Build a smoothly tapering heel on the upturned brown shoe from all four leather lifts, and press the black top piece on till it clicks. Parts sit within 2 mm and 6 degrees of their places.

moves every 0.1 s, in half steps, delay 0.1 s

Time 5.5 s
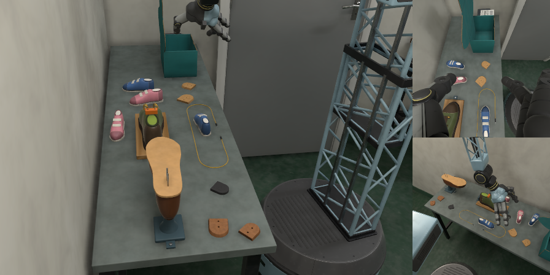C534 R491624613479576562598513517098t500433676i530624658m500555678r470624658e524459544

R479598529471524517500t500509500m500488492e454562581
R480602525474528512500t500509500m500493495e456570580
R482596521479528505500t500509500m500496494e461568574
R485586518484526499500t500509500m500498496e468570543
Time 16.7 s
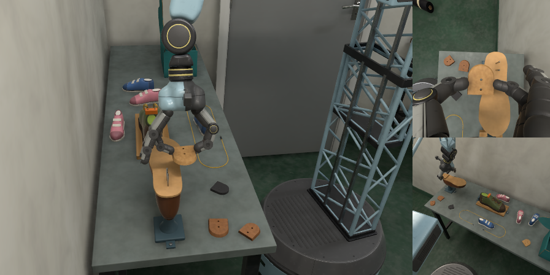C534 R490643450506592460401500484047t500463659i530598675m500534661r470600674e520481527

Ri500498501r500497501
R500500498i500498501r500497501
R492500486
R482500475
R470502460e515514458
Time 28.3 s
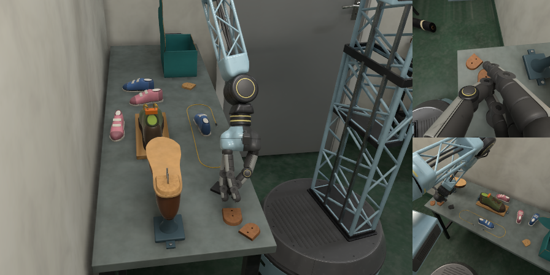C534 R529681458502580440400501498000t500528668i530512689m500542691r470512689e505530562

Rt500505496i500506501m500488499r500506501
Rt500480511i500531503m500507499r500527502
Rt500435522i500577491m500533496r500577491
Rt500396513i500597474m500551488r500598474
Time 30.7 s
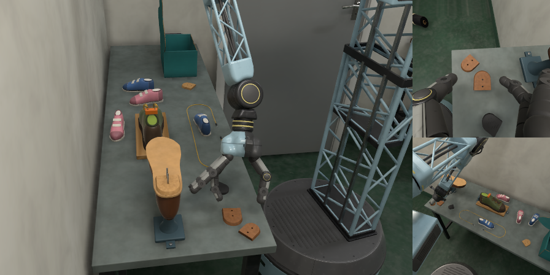C534 R527683455495581442400493498090t500436676i530623658m500550678r470625657e506529553

R495514495502498502500t500510500m500493493
R494512497500498500500t500510500m500496493
R496510497499498496500t500510499
R496510501499498494500t500510495m500499497
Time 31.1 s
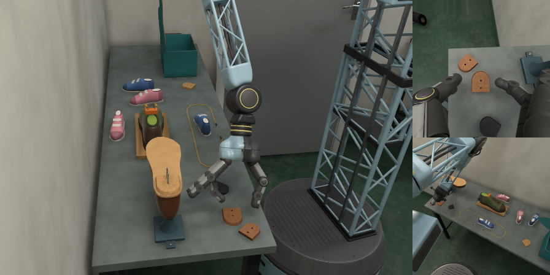C534 R525686454495582442400492497070t500446676i530623658m500539668r470625657e507531551

R496508499499498494500t500510490
R496508499499498496500t500509494i500501499m500496498r500499501
R494508499499498496500t500511501i500498501m500485495r500496503
R496508501499498496500t500501497i500502498m500501500r500499500
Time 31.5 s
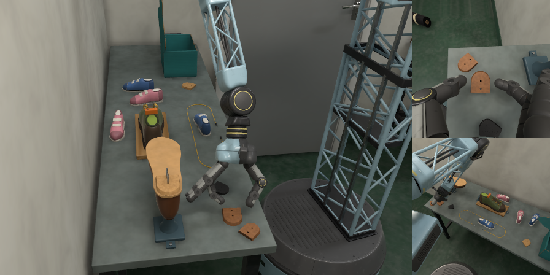C534 R525688454500581442400496495056t500458669i530623659m500537666r470625657e507535554

R498506500499498496500t500502496i500502498m500500501
R498504500t500506495i500502498m500495499r500497503
R498504500500498498500t500498496i500505496m500504501r500502499
R500504500m500505501
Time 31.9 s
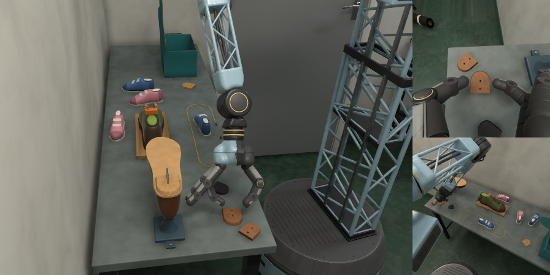C534 R524689454502581441400499494044t500464665i530620661m500531664r470623658e507537557

R498504500i500505496
R498502500498500498500i500504496
R498502500i500502498
R500502502
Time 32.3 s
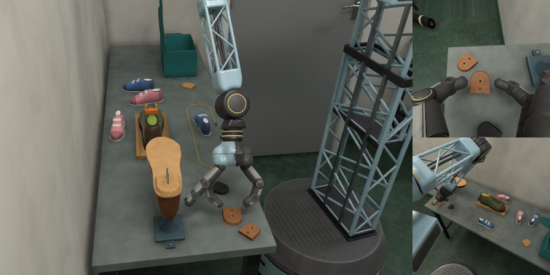C534 R524690454504581441400500494055t500460664i530624658m500538666r470624657e507538558

hold
hold
R500500500
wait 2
R500512500
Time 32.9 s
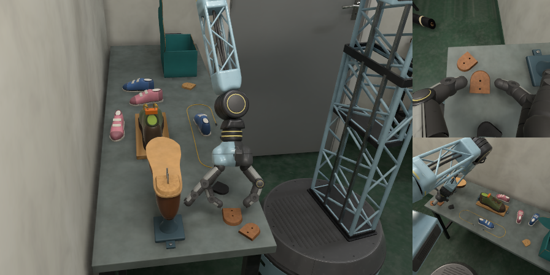C534 R524690454504581441400500494055t500459664i530625657m500538666r470624657e507539558

R500524500
R500536500502500500500
R500542500
R502536500
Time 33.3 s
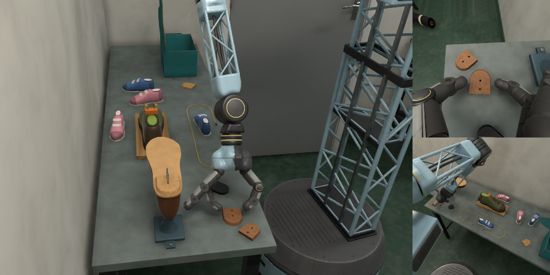C534 R524695454504581441400500493055t500459664i530625657m500538666r470624657e507543558

R500522502r500502498
R497514504t500502497m500499497r500499501
R498512502t500506494m500496494
Rt500505495m500496495
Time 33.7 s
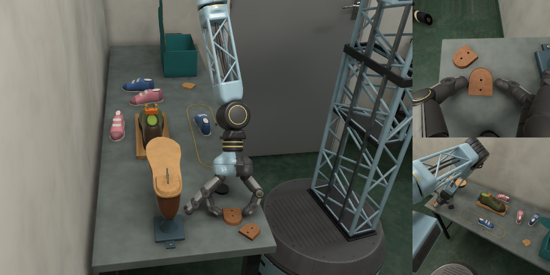C534 R524699454502581442400498493055t500460663i530625657m500538666r470627655e508546556

R498508502m500495496r500498502
Rm500496499
Rm500496499
Rt500502500m500495500
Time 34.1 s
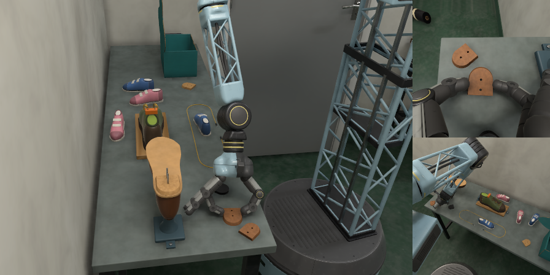C534 R524700454501582442400496493044t500465658i530625657m500532660r470627655e508546555

Rt500499502i500499501m500497499r500497502
Rt500502502i500494505m500494498r500495505
Rt500505500i500493506m500491496r500492507
Rt500506499i500493506r500493506
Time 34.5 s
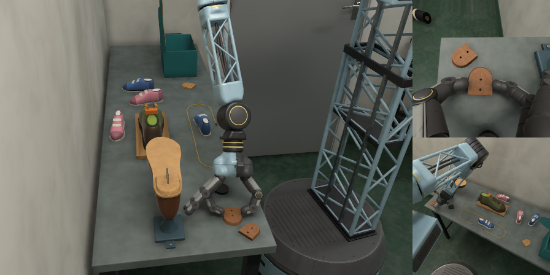C534 R524700454501582442400496493045t500463659i530624658m500531660r470627655e508546555

Rt500507496i500492506m500490496r500493506
R500506500i500492506m500490497r500493506
R500504500i500492506
Ri500492505
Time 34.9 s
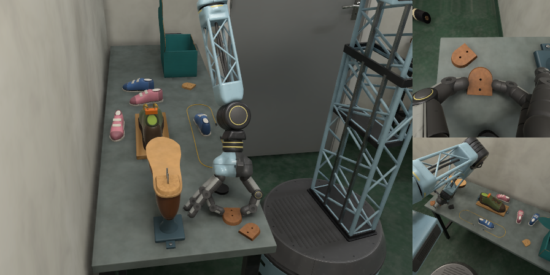C534 R524699454501582442400496493044t500463659i530614666m500531660r470626656e508546555

R502502500i500492505r500493506
hold
R502502500i500493504
hold
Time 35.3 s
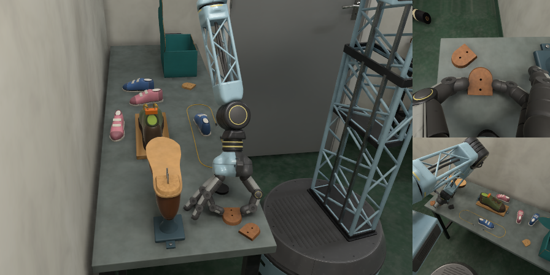C534 R524699454501582442400497493044t500464659i530605671m500531660r470625656e508546555

R502502500
R502500500i500496502
hold
R502498500
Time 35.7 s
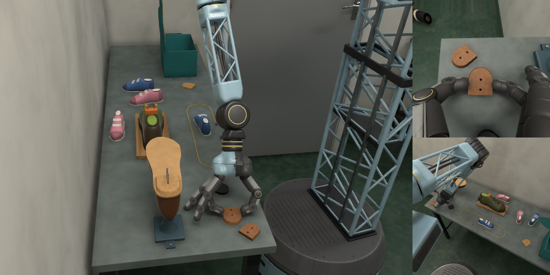C534 R524699454502581442400497493044t500464659i530600674m500531660r470625656e508546556

R502492500499500494500
R502486500i500498500r500493506
R502476500r500493506
R500470498i500498501r500492506
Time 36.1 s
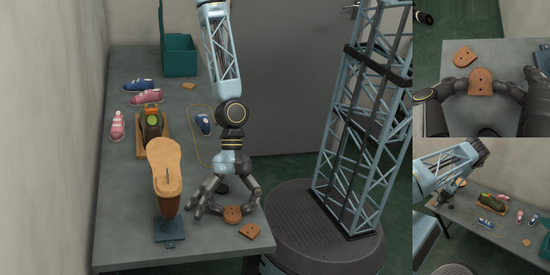C534 R524697454503581442400499493044t500464659i530597675m500531660r470621660e508545557

R498474498i500498501r500492506
R500482500r500492506
Rr500492505
Rr500492505
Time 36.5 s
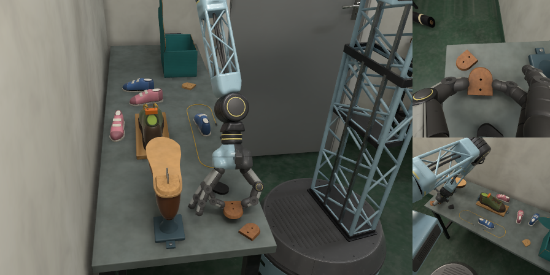C534 R524692454504581442400500493044t500464659i530595676m500531660r470612667e507540557

R500500500r500492505
Rr500492505
R502496500r500492504
R510486502
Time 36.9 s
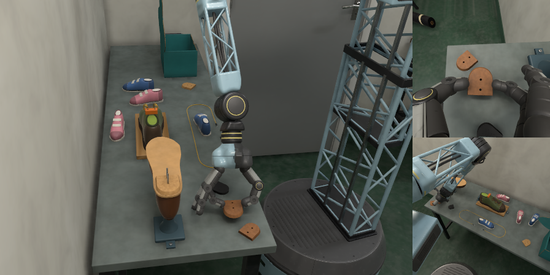C534 R524692454504581442400500493044t500464659i530594676m500531660r470603673e507540557

R522470500501500504500
R541442499503502509500r500497501
R555414497504502515500
R553392497503502519500
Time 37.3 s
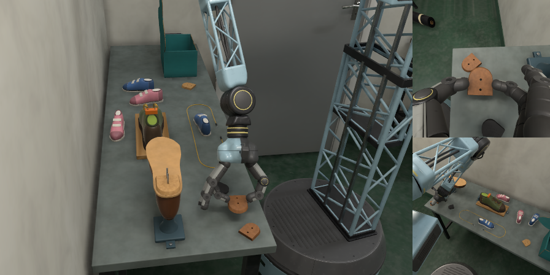C534 R528685454501582442400497494044t500464659i530594676m500531661r470597675e506532553

R541380495505502519500e512382455
R509376493505500517500e514376476
R475380492506498513500e521374483
R433394489503494507500e519380507
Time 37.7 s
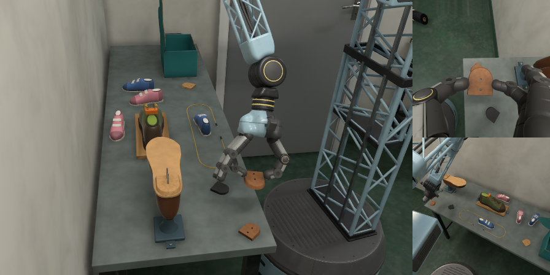C534 R536661453490582444401484495044t500464659i530594677m500531661r470595676e509507544

R399414487502492498500e516404527
R370438490502492490500e504440547
R362460491499490482500e492482558
R368478492497490479500
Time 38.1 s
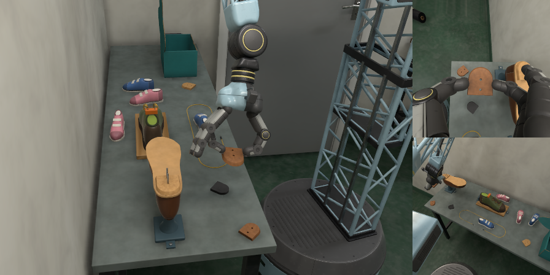C534 R517643451492584446402484490044t500464659i530594677m500531660r470595676e512487548

R381494494497490481500
R410502495498494486500
R441508498497496491500
R470506497
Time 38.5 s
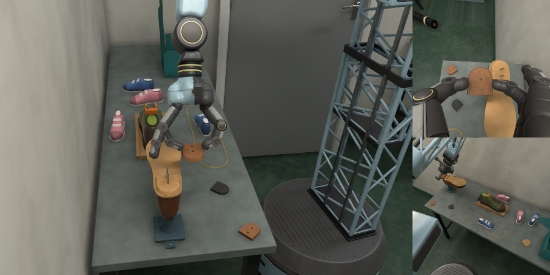C534 R493640449507583445401497484044t500464659i530594677m500531661r470595676e509492556

R486508500
R494504501
hold
hold
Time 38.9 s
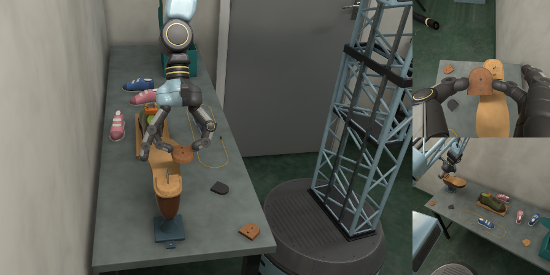C534 R489642449509583444402499483044t500464659i530594677m500531661r470595676e508495557

R500500500
hold
Rt500511495i500504498m500483493r500503499
Rt500518492m500474488
Rt500519491i500502499m500472486r500501499
Ri500499500m500471486r500498501
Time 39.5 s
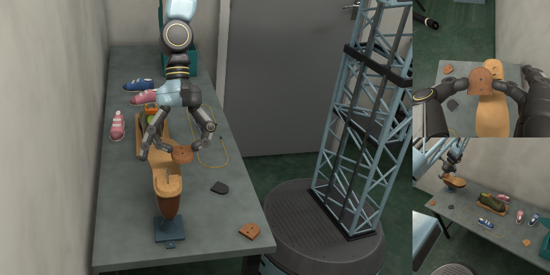C534 R488642449508582444401498483044t500464659i530596675m500531660r470598675e508495557

Ri500498501
Rr500498501
hold
R497500493
R489502482
R479504468502502498500
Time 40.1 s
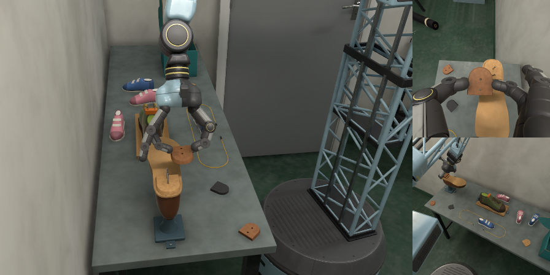C534 R488642448508582444401498483044t500464659i530595676m500531661r470595676e508496556

R471506456
R467506454500502498500
R472510463
R480514476
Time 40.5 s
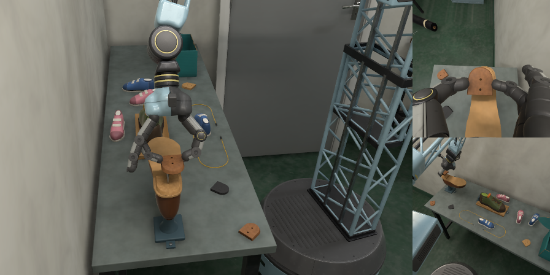C534 R482643440509583445401500484044t500464659i530595676m500531661r470595676e509499548

R492518488502500500500
R498518498
R500516500
R502512502
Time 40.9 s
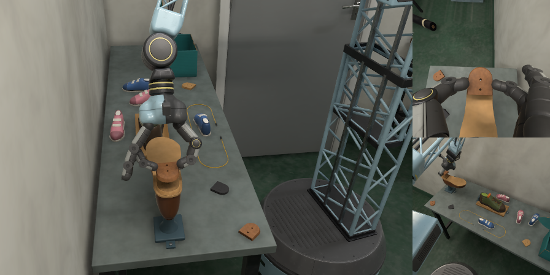C534 R480647437509583446401501484044t500464659i530595676m500531661r470595676e509503544

hold
hold
hold
R500514500
R500528500
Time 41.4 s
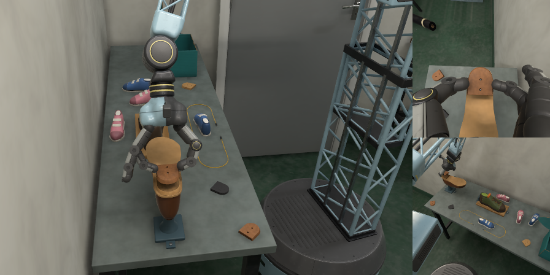C534 R480648437509583445401500484044t500464659i530595676m500531661r470595676e509504544

R502532500
R502524500t500515493i500499500m500478490
R502514500t500505498i500499500m500492497
R500506500t500500501i500501500m500500501
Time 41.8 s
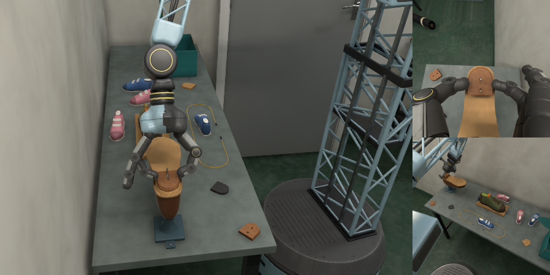C534 R480654437509583445401500484044t500464659i530595676m500531661r470595676e508509544

Rt500499501i500501500m500501500
Rt500498503m500502500
Rt500498503
Rt500496506m500504500
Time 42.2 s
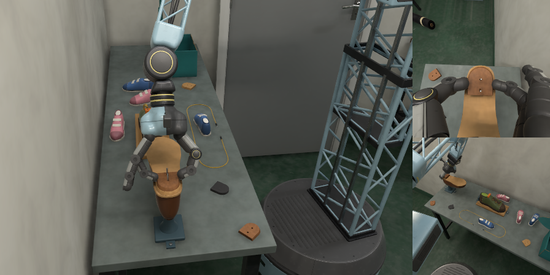C534 R480655437509583445401500484046t500462660i530596676m500532661r470595676e508510544

Rt500496508i500509495m500508506r500510495
R500500500t500497505i500517491m500507507r500517491
Rt500499501i500517490r500517491
Rt500501497i500516489r500516489
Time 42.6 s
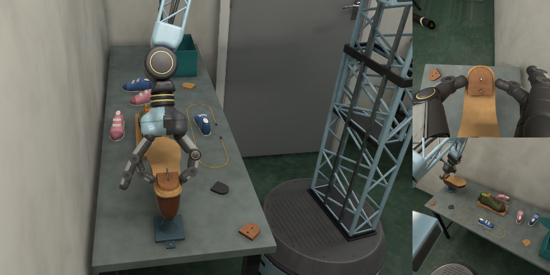C534 R480655437509583445401500484058t500458667i530607670m500540667r470606671e508510543

R500496500t500503494i500515488m500497496r500516488
R500486500t500505493i500511491m500496499r500511491
R501474504t500508493i500503498m500491498r500503498
R502460514500500502500t500501499i500503498m500499500r500502498
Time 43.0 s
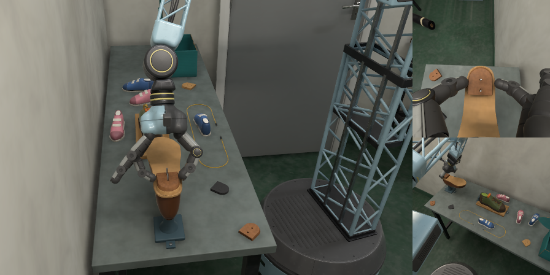C534 R480653437509583445401500484052t500462662i530622659m500537666r470623659e508509544

R501450531501500506500t500502502i500498502m500492497r500501499
R501446565504498513500t500505502i500493505m500487495r500498501
R503450600507498519500t500510498m500482492r500494505
R505460625510498526500t500498499i500504497m500504499r500505496
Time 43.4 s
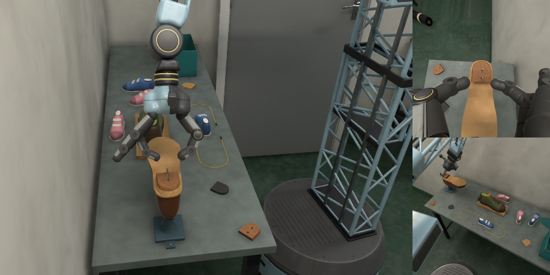C534 R481643447503585447402494484037t500466662i530618662m500526662r470618663e509497549

R506470633513496531500t500495497m500511499r500505496
R508478633515496533500t500491501m500516504r500505496
R507484635518496538500r500505496
R507488637520496540500m500504502r500504496
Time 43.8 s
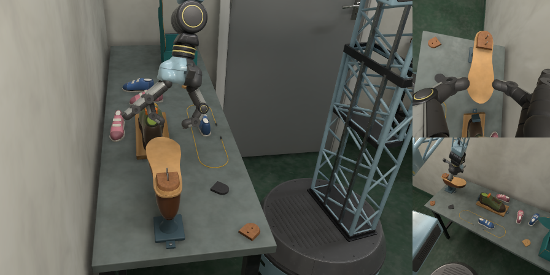C534 R481637475484587454406473480047t500463660i530623658m500534662r470621661e512478560

R507492635523496541500i500502498
R505496635526496539500r500504497
R505500635528494537500r500505496
R505502637528494535500r500504496
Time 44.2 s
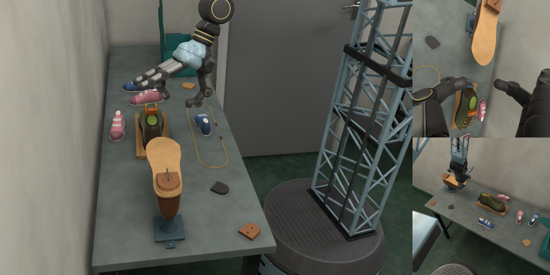C534 R482635504460585466418451471052t500461661i530623659m500536663r470623659e518465557

R505504637531494532500r500501499
R503508636532492528500e502512466
R503510634532492524500r500502498e494522477
R503514636533492518500e490526486
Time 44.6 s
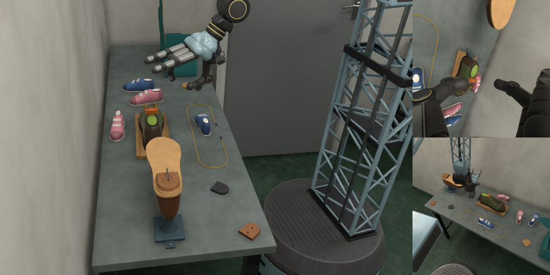C534 R483636532444580480432442456052t500461661i530623659m500536663r470623659e520464551

R503514636534492514500
R501516636531490507500
R501518634530490501500
R501522636530490493500r500503497
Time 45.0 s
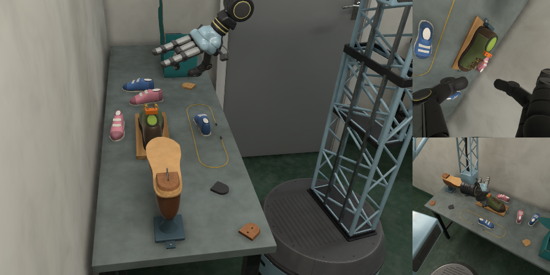C534 R484638561439579494440448439052t500461661i530623659m500536663r470623659e517469551

R501524634526488488500
R502526632523488484500
R499530634520488479500
R498532632517488472500
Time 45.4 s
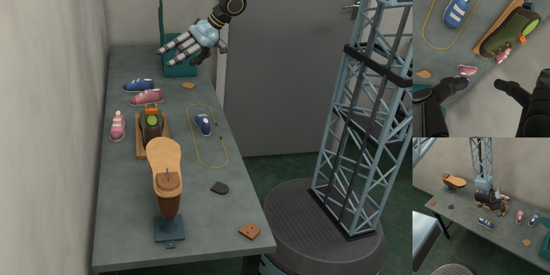C534 R484644589446584503443466425052t500461661i530623659m500536663r470622659e514473559

R498534628513486470500
R500536618509488471500
R502538608507488473500
R499536589504490476500
